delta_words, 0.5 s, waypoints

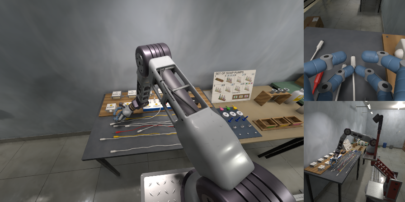R -275 625 449, -83 50 -24, -27 0 96, 22, tips 18 -19 131, 18 19 130, -18 8 146, -18 -8 147. Base. Head -6 45. Camera 692, 0 70 71, 100 0 0

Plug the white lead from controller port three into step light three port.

R left 36 down 24 near 8 tipnear 7 ccw 1 tipright 10 open 1t500500500i500501500m500500500r500500500 B500500500 E500500
